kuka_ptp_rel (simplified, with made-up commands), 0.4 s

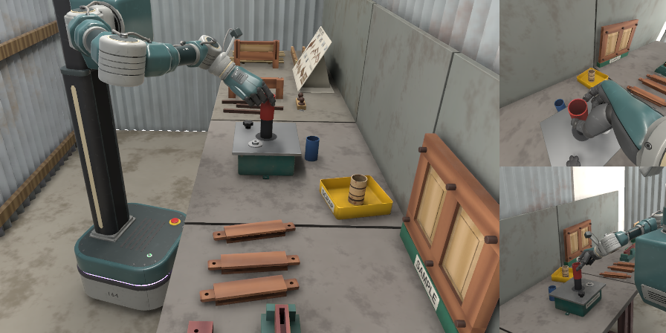R joints 90 46 -101 127 30 -75 142, 541 -38 204, 38 51 -77, 82 -57 2, 19, tips 20 24 124, 17 72 125, 7 44 63, -10 42 56, -22 42 51. Torso joints 572. Base. Camera 826 -1179 634, -24 84 -48, 96 29 1

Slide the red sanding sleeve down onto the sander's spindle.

PTP_REL {A1 -0.65, A2 0.28, A3 -0.20, A4 0.08, A5 -0.84, A6 0.21, A7 0.16}
GRIP(4.5)
